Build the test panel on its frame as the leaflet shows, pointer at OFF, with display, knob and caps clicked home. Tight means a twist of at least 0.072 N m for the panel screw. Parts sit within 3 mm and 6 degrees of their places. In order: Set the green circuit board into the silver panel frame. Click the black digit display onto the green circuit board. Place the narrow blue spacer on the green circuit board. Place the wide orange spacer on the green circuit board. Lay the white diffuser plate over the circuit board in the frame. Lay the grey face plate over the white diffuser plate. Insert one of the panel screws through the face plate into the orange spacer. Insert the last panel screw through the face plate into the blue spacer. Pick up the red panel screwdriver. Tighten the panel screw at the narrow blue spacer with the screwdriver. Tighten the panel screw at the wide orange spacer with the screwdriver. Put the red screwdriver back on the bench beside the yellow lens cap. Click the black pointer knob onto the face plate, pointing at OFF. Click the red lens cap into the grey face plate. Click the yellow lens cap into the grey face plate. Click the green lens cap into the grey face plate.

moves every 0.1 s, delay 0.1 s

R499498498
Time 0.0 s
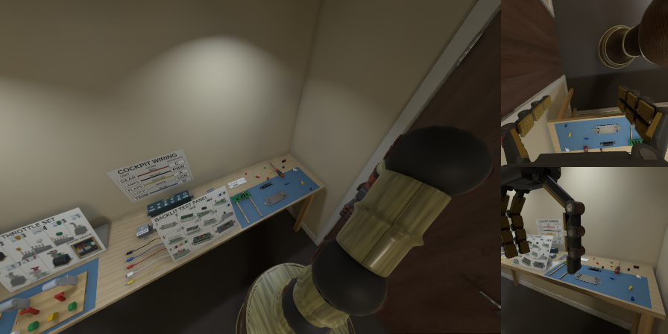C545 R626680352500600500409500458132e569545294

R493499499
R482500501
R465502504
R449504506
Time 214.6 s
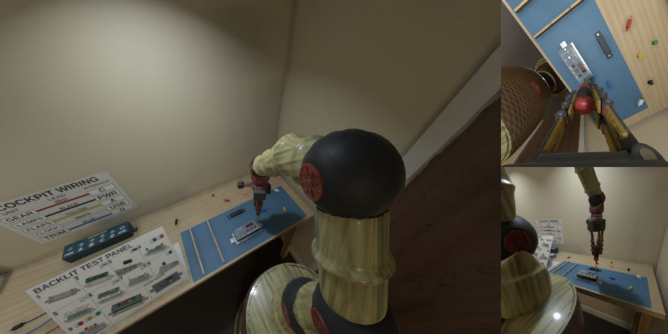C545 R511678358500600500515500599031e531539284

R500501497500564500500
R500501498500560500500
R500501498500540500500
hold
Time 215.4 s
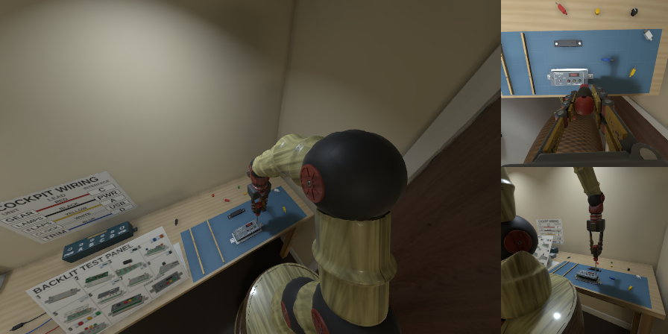C545 R510678358500600500586500550031e531539283

R502496500500466500500
R501497500500449500500
R501498500500440500500
R501498501500438500500
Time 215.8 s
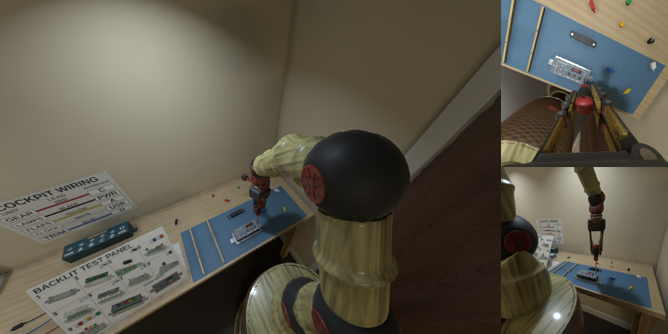C545 R511678358500600500549500587031e531539282

R502498501500438500500
R501498501500438501500
R501498501500438501500
R500498501500437500500
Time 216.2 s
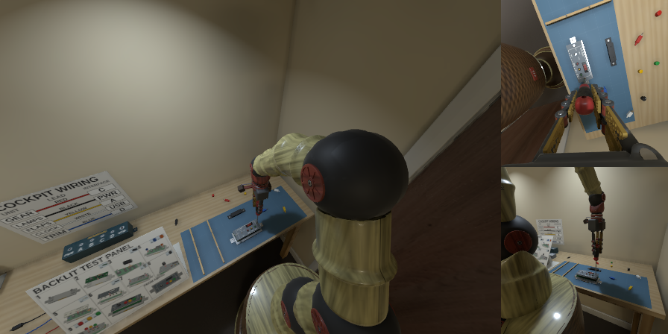C545 R511678358500600500467500594031e531539283

R500499500500437500500
R499499500500437500500
R499499500500438500500
R499498500500438500500
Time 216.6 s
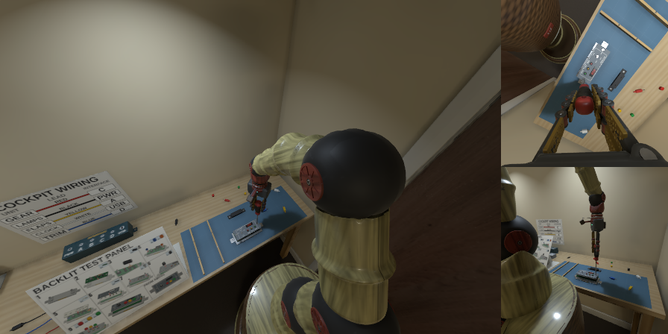C545 R510678359500600500406500535031e531539283

R500498499500438501500
R500498498500437501500
R500499498500437500500
R500499498501437500500
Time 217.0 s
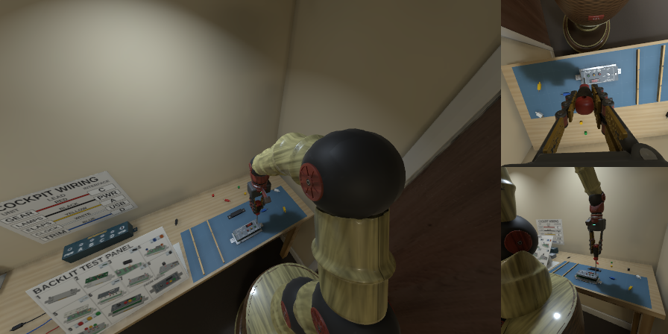C545 R510678359500600500412500452031e531539283

R500499498500438500500
R500498498500438500500
R500498498500438500500
R501498498500437501500
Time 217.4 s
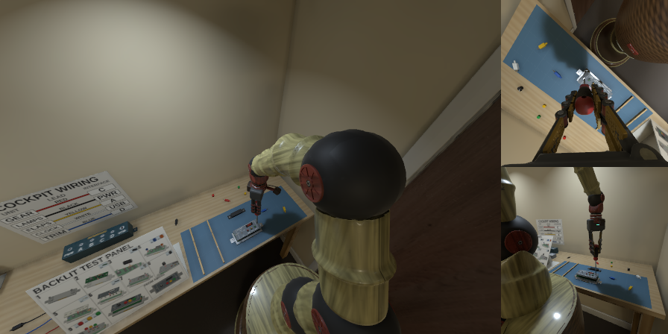C545 R509678358500600500480500402031e531539283

R502498498500437501500
R502499498500441500500
R501501498501462500500
R501503498500488500500
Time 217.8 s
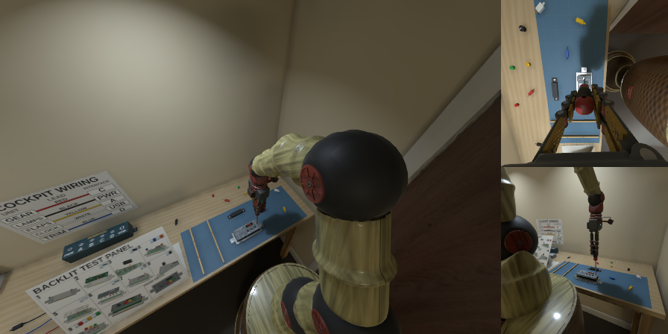C545 R510678358500600500558500419031e531539283

R501502499500522500500
R500501500500547500500
R500501500500562500500
R501501501500565500500
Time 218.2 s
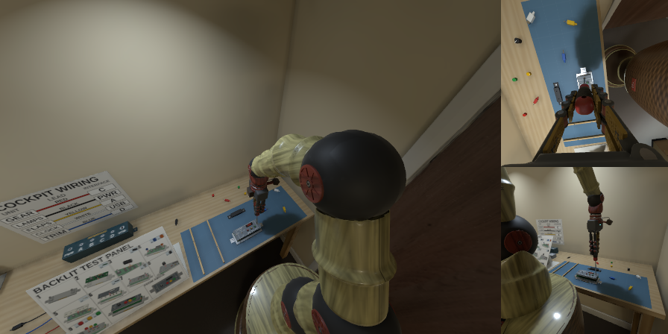C545 R509678358500600501526500404031e531539283

R502501501500565501500
R502501501500565501500
R502501500500565501500
R502501500500565500500
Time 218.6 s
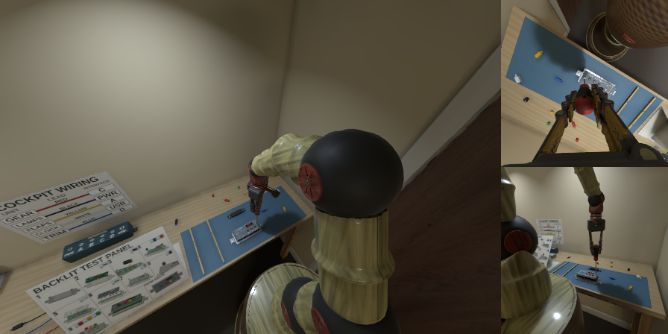C545 R509678359500600500442500419031e531539284

R502501500500565500500
R503501500500565500500
R503501499500566501500
R503501499500566501500
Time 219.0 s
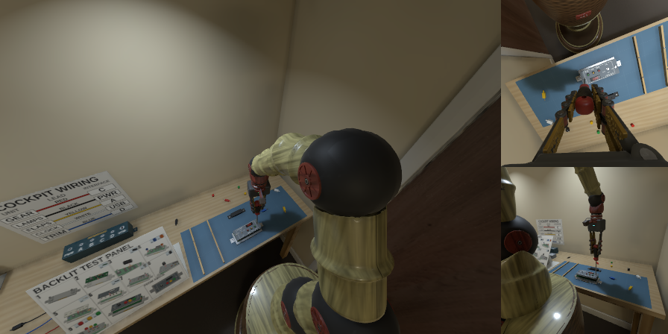C545 R510678359500600500400500493031e531539284

R503501498500565500500
R502501498500565500500
R502501498500565500500
R502501497500565500500
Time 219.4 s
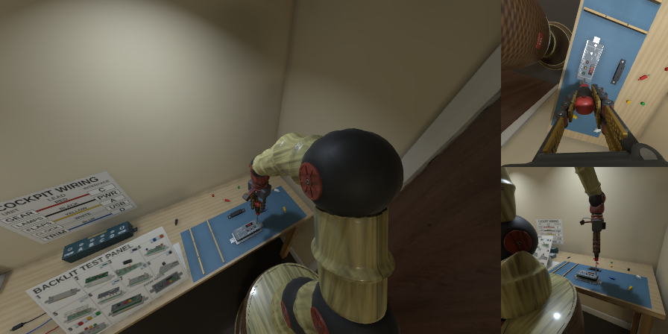C545 R511678359500600500432500573031e531539284

R502501497500565500500
R502501497500566500500
R501501497500566500500
R501501497500565500500
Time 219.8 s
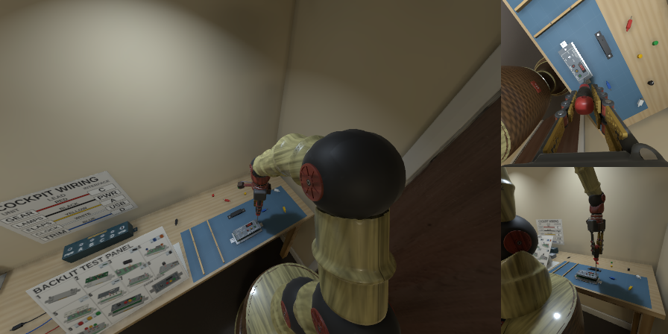C545 R511678358500600500514500599031e531539284

R500501497500565500500
R500501498500561500500
R500501498500541500500
hold
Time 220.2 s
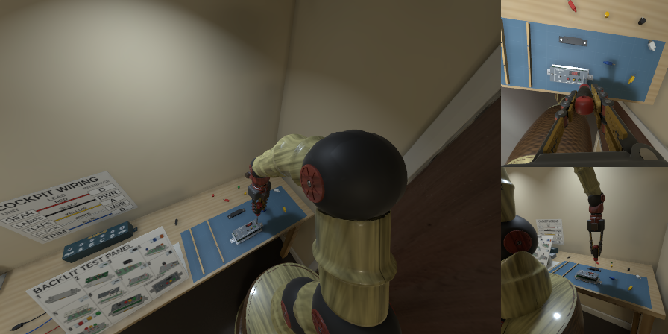C545 R511678358500600500583500555031e531539283

R501501499500504500500
hold
hold
R502498499500494500500
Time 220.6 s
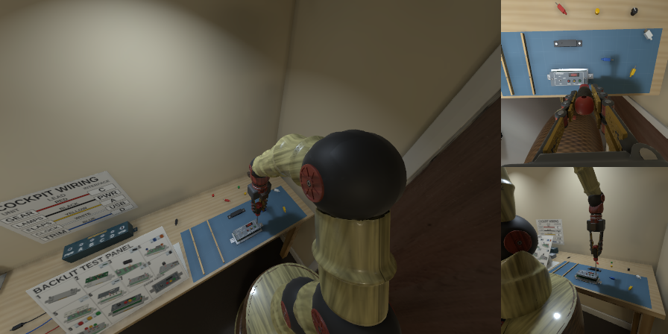C545 R510678358500600500587500550031e531539283

R502496499500484500500
R502496499500466500500
R502497500500449500500
R502498500500440500500
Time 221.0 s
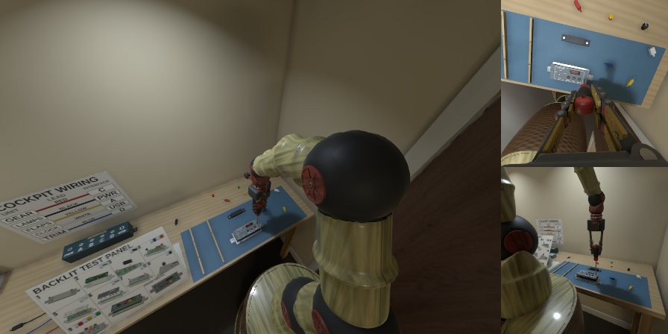C545 R511678358500600500567500574031e531539282

R501498501500438501500
R501498501500438501500
R501498501500438500500
R501499501500437500500
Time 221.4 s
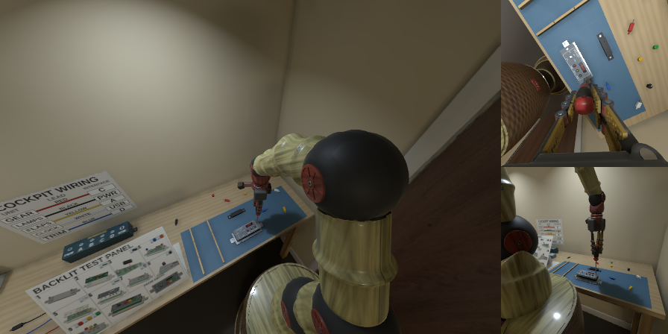C545 R511678358500600500487500599031e531539283

R500499501500437500500
R499498501500438500500
R499498500500438500500
R499498499500437501500
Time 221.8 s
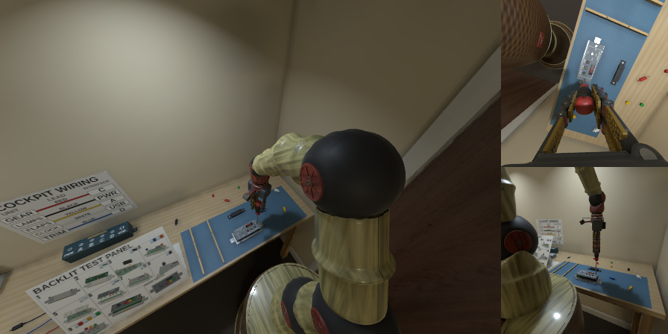C545 R510678359500600500416500555031e531539283

R500499499500437501500
R500498499500438500500
R500498499500438500500
R499498499500437500500
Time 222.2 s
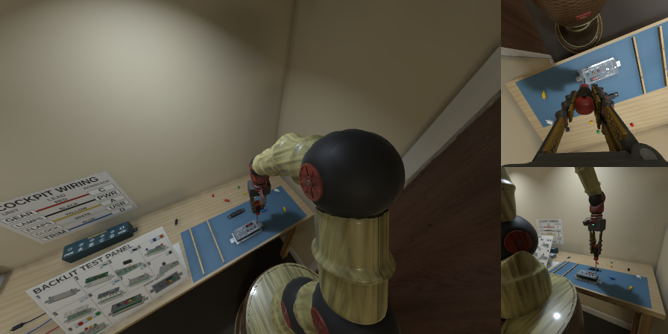C545 R510678359500600500404500472031e531539283

R499499498500437501500
R500499497501438500500
R501499497501438500500
R501498498500438500500
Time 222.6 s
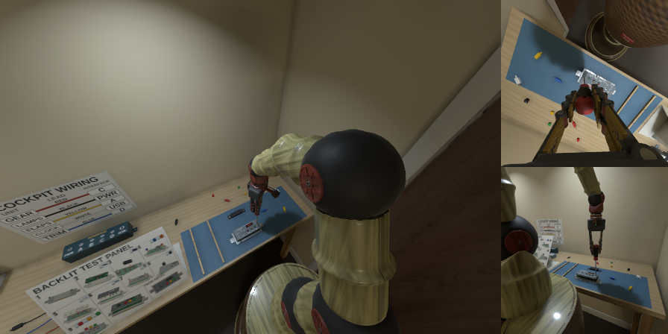C545 R509678358500600500459500409031e531539283

R501498498500437500500
R501498498500437500500
R502499498500441500500
R502501498500462500500
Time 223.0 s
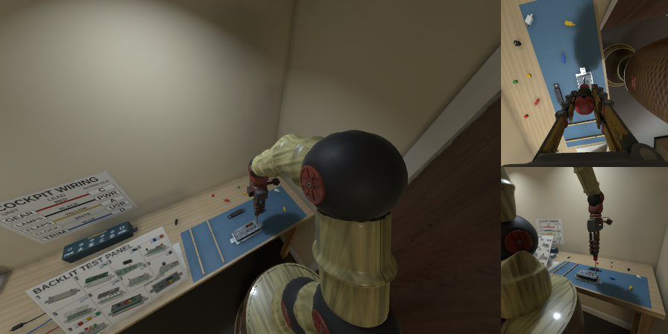C545 R509678358500600500543500410031e531539282

R501503499500488501500
R501502499500522500500
R500501500500547500500
R500501500500562500500
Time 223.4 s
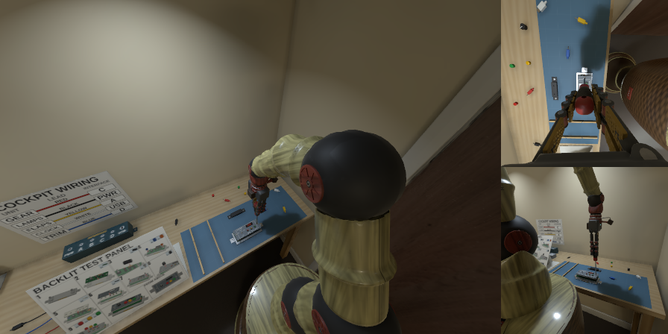C545 R509678358500600500546500411031e531539283

R501501501500565500500
R502501501500565501500
R502501501500565501500
R502501500500565501500
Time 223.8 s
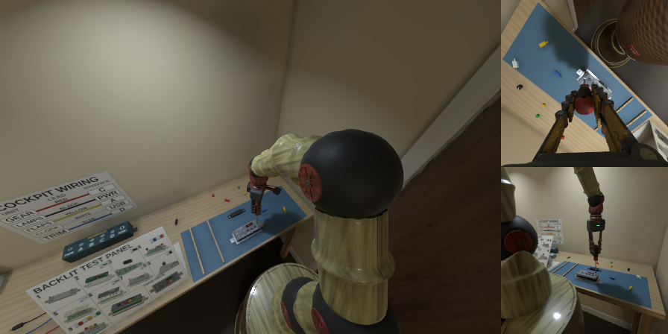C545 R510678359500600500461500408031e531539284

R502501500500565500500
R502501500500565500500
R502501500500565500500
R503501499500565500500
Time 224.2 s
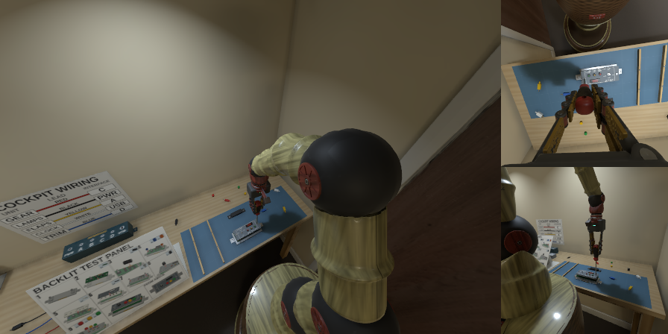C545 R510678359500600500404500472031e531540284

R503501499500566501500
R503501498500566501500
R503501498500565500500
R502501497500565500500
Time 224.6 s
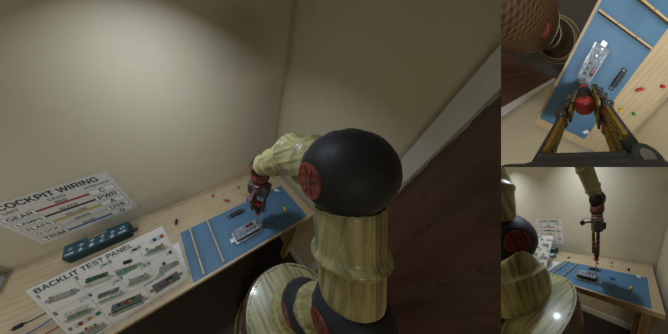C545 R510678359500600500418500557031e531540284

R502501497500565500500
R502501497500565500500
R501501497500565500500
R501501497500566500500
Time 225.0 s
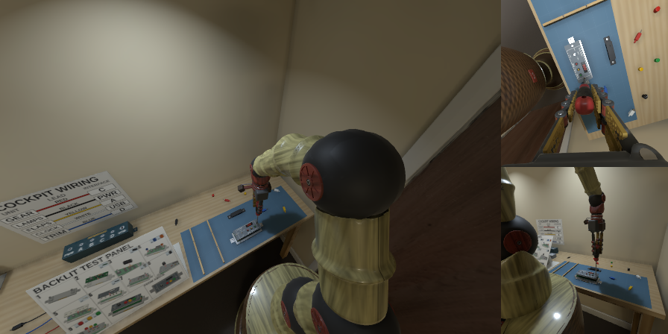C545 R511678359500600500492500600031e531539284

R501501497500565500500
R501501497500565500500
R500501498500561500500
R500501498500541500500
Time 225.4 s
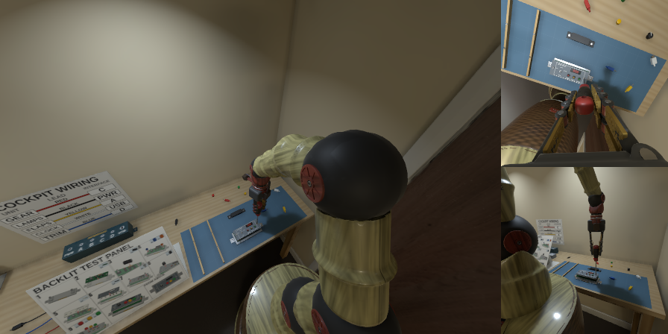C545 R511679358500600500572500570031e531539283

R501501499500518500500
hold
hold
hold
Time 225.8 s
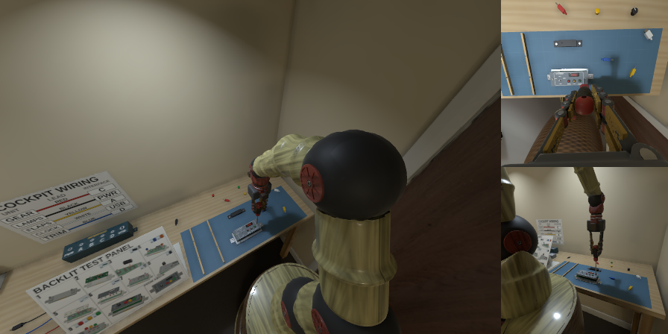C545 R511679358500600500587500550031e531539283

R501498498500494500500
R501496499500484500500
R502496499500466500500
R502497500500449500500
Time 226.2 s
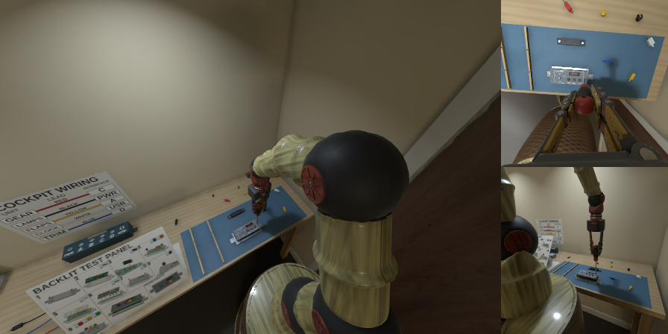C545 R511678358500600500579500562031e531539282

R502498500500440500500
R501498501500438500500
R501498501500438500500
R501499501500437501500
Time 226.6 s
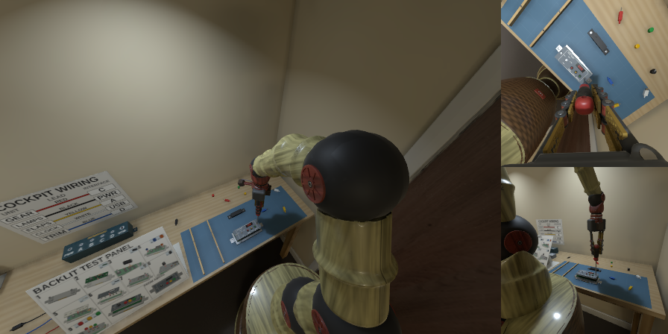C545 R511678358500600500509500600031e531539283

R501499501500437501500
R500498501500438500500
R500498501500438500500
R499498500500438500500
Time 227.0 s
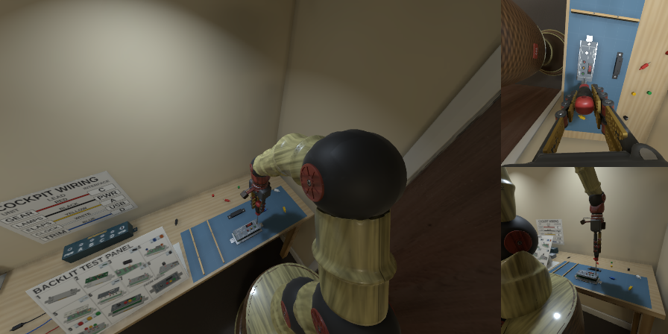C545 R511678359500600500430500572031e531539283

R499499500500437500500
R499498499500437500500
R499498499500437500500
R500498499500438501500
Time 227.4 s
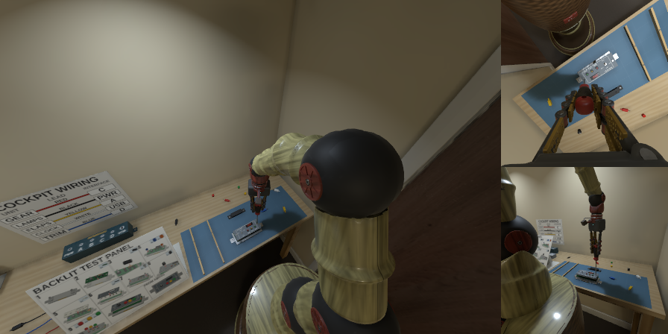C545 R510678359500600500400500493031e531539284

R500499498500438501500
R500499498500438500500
R500499498501437500500
R500498498500437500500
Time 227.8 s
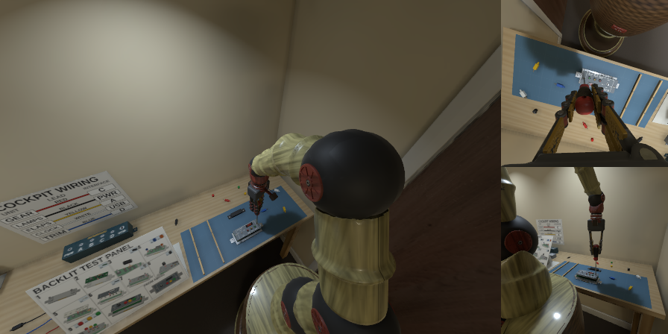C545 R510678358500600500440500420031e531539283

R501498498500438500500
R501498497500438500500
R501499497500438501500
R502499498500441501500
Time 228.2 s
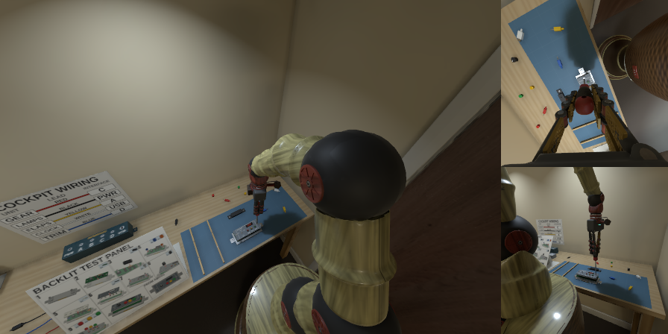C545 R509678358500600500522500403031e531539283

R502501498500461500500
R501503499500488500500
R500502499500522500500
R500502500499547500500
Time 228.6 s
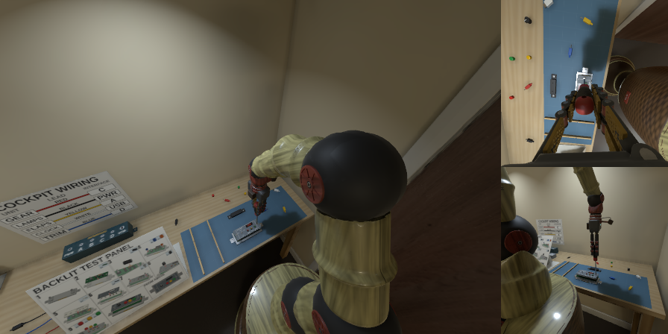C545 R510679358500600500560500420031e531539283

R500501500499561500500
R501501501500565501500
R501501500500565501500
R502501500500565501500
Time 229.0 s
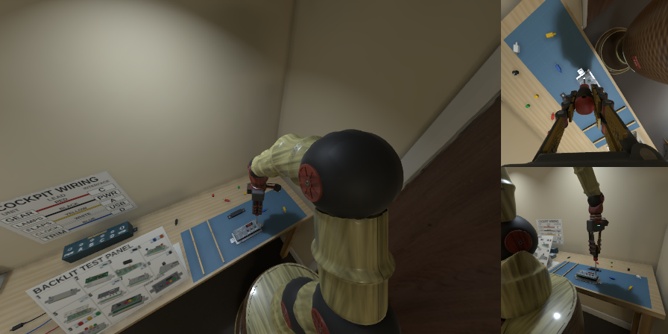C545 R509679358500600500482500402031e531539284

R502501500500565500500
R502501501500565500500
R502501500500565500500
R503501500500565501500
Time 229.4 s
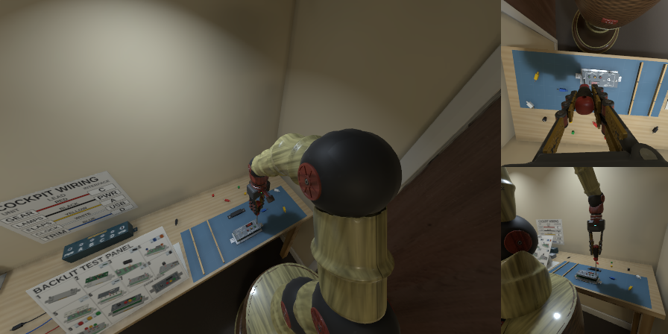C545 R510679359500600500413500451031e531540284

R503501499500565501500
R503501499500565500500
R502501498500565500500
R502501498500565500500
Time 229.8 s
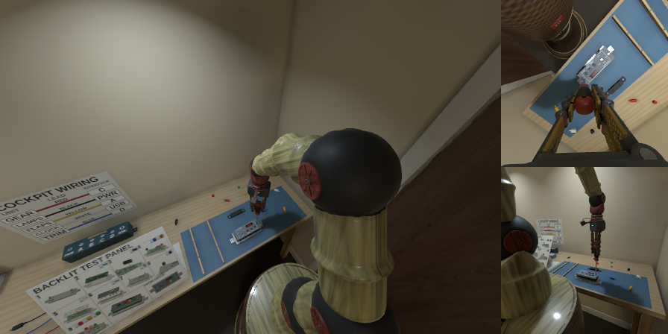C545 R510679359500600500407500537031e531540284

R503501498500565500500
R503501497500565500500
R502501497500566500500
R501501497500566500500
